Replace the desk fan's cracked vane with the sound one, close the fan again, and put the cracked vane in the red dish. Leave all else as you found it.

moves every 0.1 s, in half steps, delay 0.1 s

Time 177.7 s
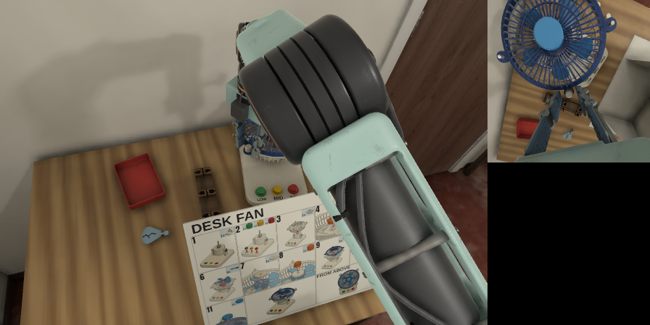C554 R511660382500600500578500437036e517548305

hold
R500496500
R500480500
R504460500502498498504
R518448505516494489500e483468457
R536446511529492479500e472460439
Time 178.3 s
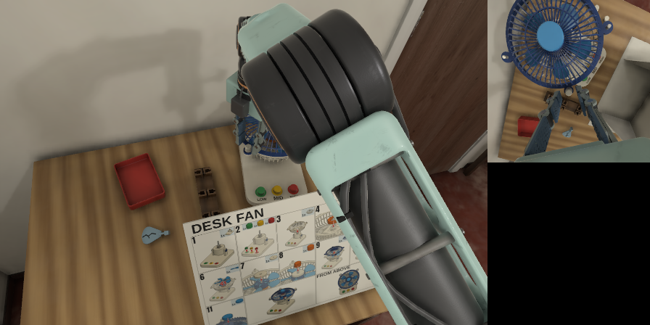C554 R512654382501600502579500438039e516543300

R566458516525484481500e497460460
R593476525512478490500e532468497
R609488530504476498500
R605494527500474500500
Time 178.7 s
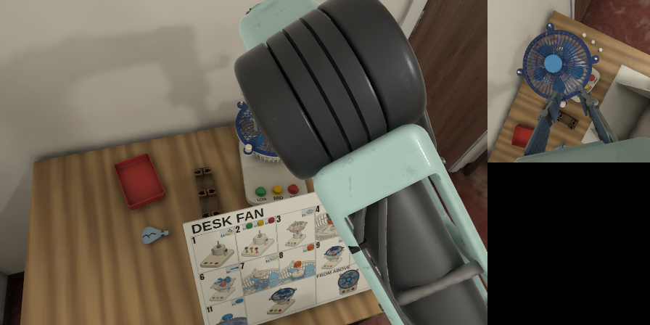C554 R528646387510598518586500449040e521535297

R603504525500474500500
R603518527500476500500
R599530525500476500500
R597540525500476500500
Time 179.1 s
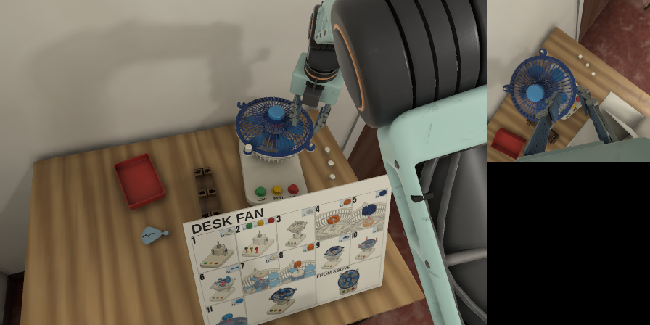C554 R551648392506598520594500467040e536534306

R585556523500480500500
R569574518500484500500
R550590512500488498500
R534600509502492498500e525556545
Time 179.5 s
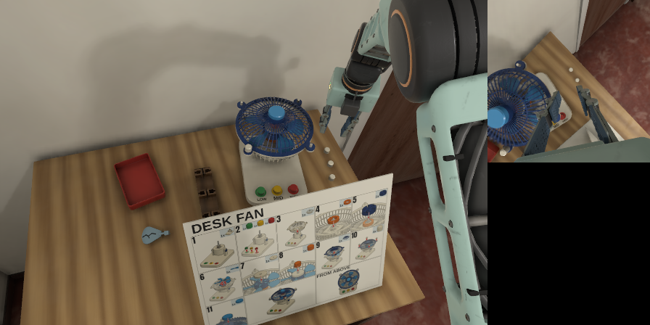C554 R569662397504598520598500481040e548543317

R522600505502494500500e519558541
R518596503
R512574504502498500500
R506550500
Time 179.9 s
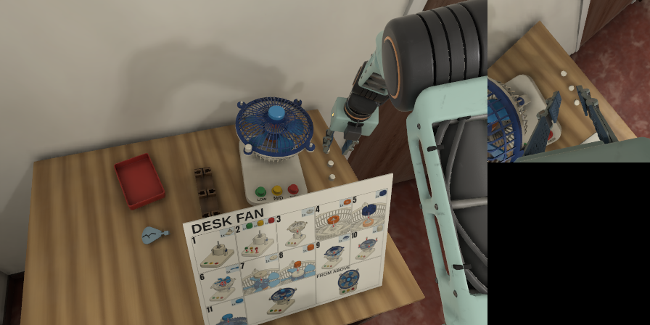C554 R574684398503598520599500485040e552555325

R500524500500498500500
hold
hold
hold
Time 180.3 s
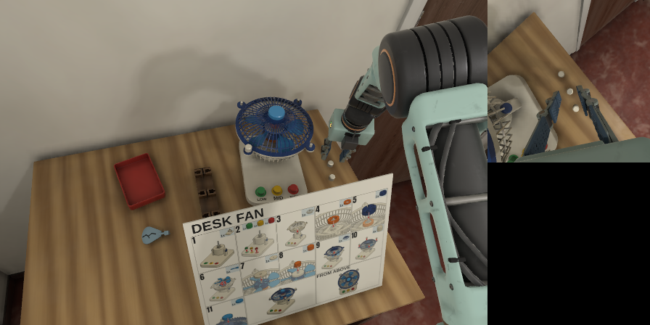C554 R574688398503598520599500486040e553557326

hold
R500518498502502500488
R502536496
R502538498
R500528500
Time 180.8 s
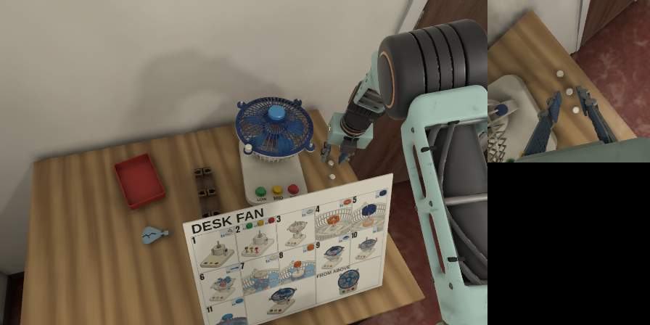C554 R575693398503598521599500485028e554560327

R500514500
hold
hold
R500500500500500500472
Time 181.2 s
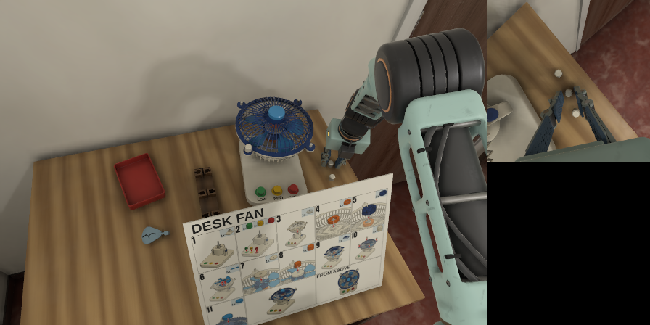C554 R575696398503598521599500485028e554562328

hold
hold
hold
hold
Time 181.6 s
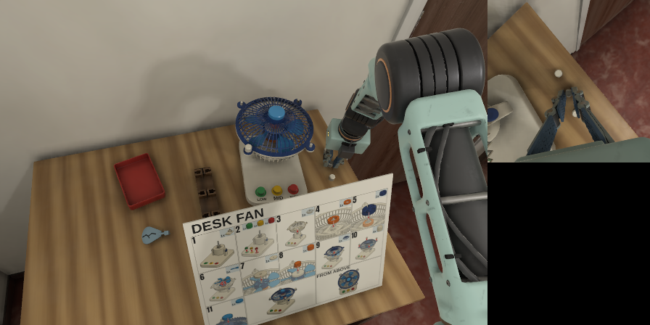C554 R575696398503598521599500485016e554562328

hold
hold
hold
R498478500
R498452502
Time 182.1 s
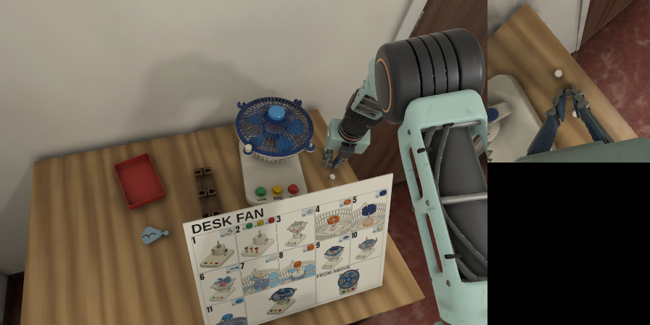C554 R574694398503598521599500485016e554560327

R490426510498506500500
R481412517498510500500
R469402529500514500500
R463406533500518500500
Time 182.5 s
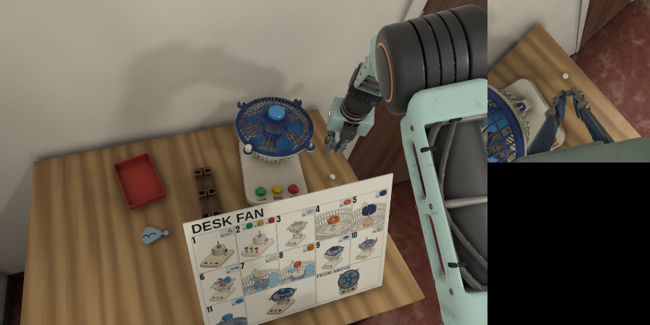C554 R571676401504598521598500478016e548552322

R459406539500522500500
R457408541500522500500
R450420546500526498500
R444432554500530498500
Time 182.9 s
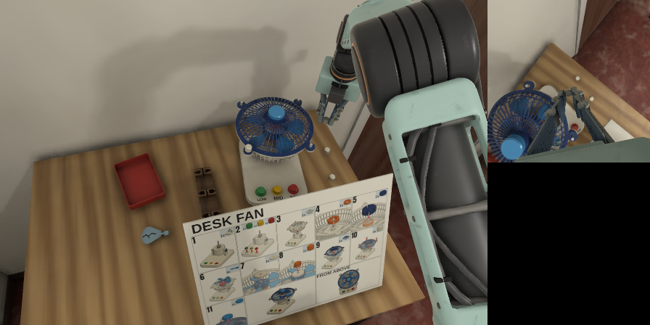C554 R561656411508598519592500461016e539550319

R438448560500532500500
R436460562500532500500
R446474550500526500500
R465488535502518502500
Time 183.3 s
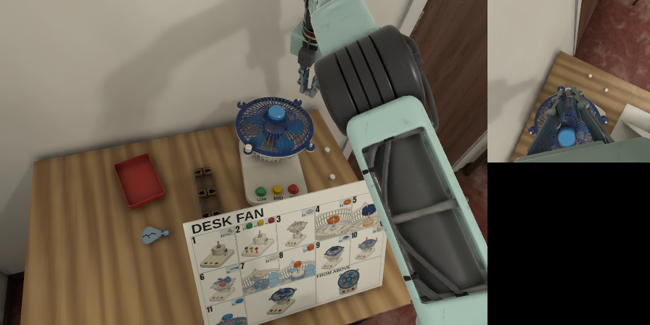C554 R547646423513598516581499441016e537564324

R485494518502510502500
hold
R500500502
hold
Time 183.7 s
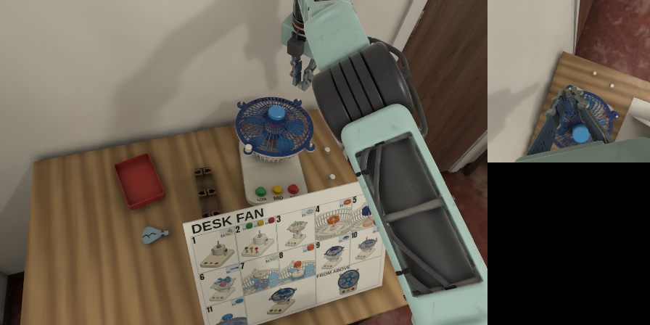C554 R545645425513598516578500438016e538567326

R500502500
R500504498
R502514500
R502526500
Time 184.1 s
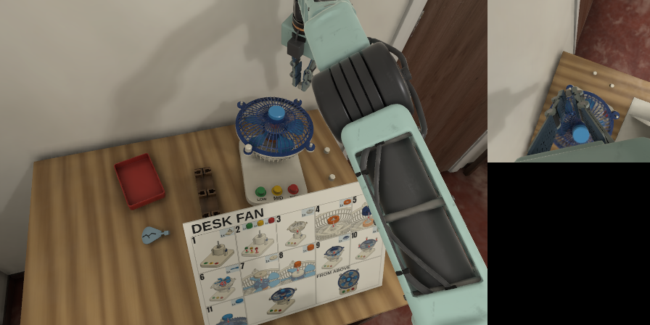C554 R546646425513598516578500438016e538568326

R502536500
R500540500
R500538500
R502530500
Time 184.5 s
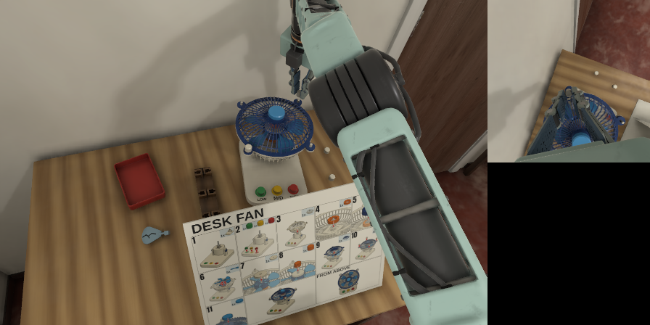C554 R546655425513598516578500438016e537571327

R500522500
R500516500
R500508500
hold
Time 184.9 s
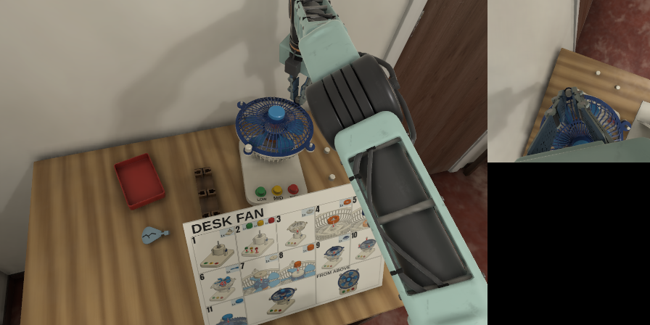C554 R546658425513598516578500438016e537572327

hold
R500512500
R500524500
R500536500
R500546500
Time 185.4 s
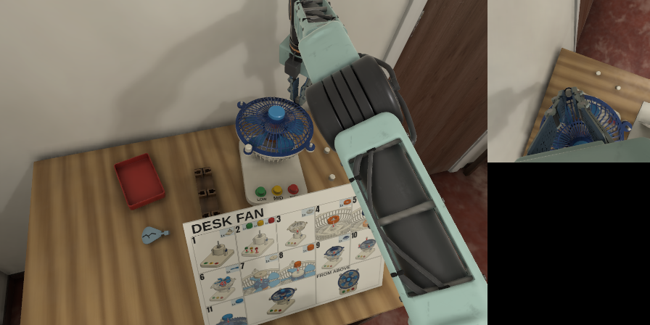C554 R546659425513598518578501438016e537573327

R500546500
hold
hold
R500534500
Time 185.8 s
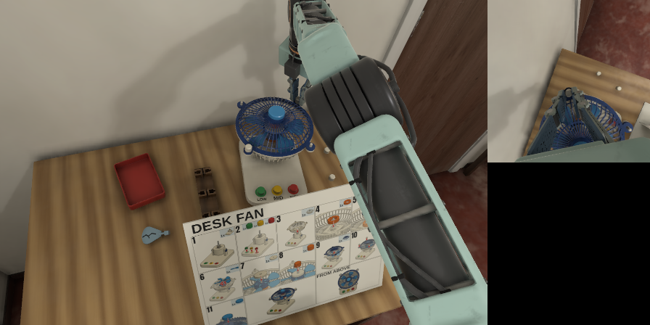C554 R546659425513597518578501438016e537573327

R500522500
R500510500
R500500500e498504500
R500498500
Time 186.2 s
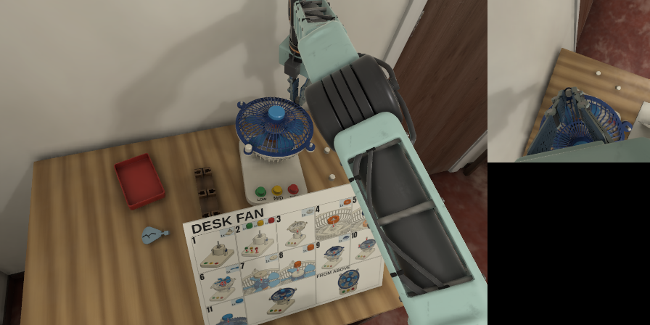C554 R546658425513598517578500438016e537572327

hold
hold
hold
R500500500500500500520
hold
